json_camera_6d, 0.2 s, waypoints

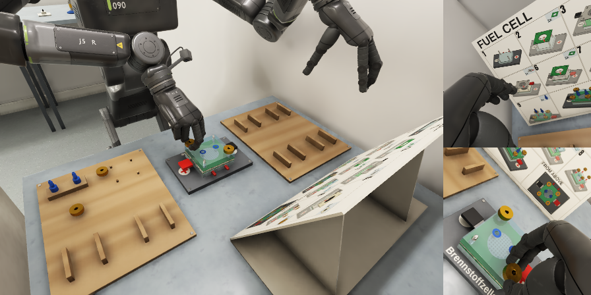R -79 -16 619, -2 76 65, 76 43 -49, 17, tips 15 30 124, 24 62 126, 6 62 125, -10 42 56, -22 42 51. L 235 -146 515, -3 77 64, -80 -40 44, 96, tips 15 12 123, 21 -106 124, 4 -106 125, -13 -107 122, -28 -105 102. Base. Camera 446, 3 -77 -64
{"right": {"position": [-0.079, -0.016, 0.619], "rotation": [0.651, -0.484, 0.584, 0.759, 0.434, -0.486], "gripper": 0.017, "thumb": [0.015, 0.030, 0.124], "index": [0.024, 0.062, 0.126], "middle": [0.006, 0.062, 0.125], "ring": [-0.010, 0.042, 0.056], "little": [-0.022, 0.042, 0.051]}, "left": {"position": [0.235, -0.146, 0.515], "rotation": [-0.593, 0.499, -0.632, -0.804, -0.400, 0.439], "gripper": 0.096, "thumb": [0.015, 0.012, 0.123], "index": [0.021, -0.106, 0.124], "middle": [0.004, -0.106, 0.125], "ring": [-0.013, -0.107, 0.122], "little": [-0.028, -0.105, 0.102]}, "base": [0.000, 0.000, 0.000]}

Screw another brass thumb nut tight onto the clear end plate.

{"right": {"position": [-0.079, -0.017, 0.618], "rotation": [0.949, -0.187, 0.255, 0.315, 0.615, -0.723], "gripper": 0.002, "thumb": [0.018, 0.046, 0.119], "index": [0.022, 0.052, 0.122], "middle": [0.006, 0.054, 0.122], "ring": [-0.010, 0.042, 0.057], "little": [-0.022, 0.042, 0.050]}, "left": {"position": [0.235, -0.146, 0.515], "rotation": [-0.593, 0.499, -0.632, -0.804, -0.400, 0.439], "gripper": 0.096, "thumb": [0.015, 0.012, 0.123], "index": [0.021, -0.106, 0.124], "middle": [0.004, -0.106, 0.125], "ring": [-0.013, -0.106, 0.122], "little": [-0.028, -0.105, 0.102]}, "base": [0.000, 0.000, 0.000]}
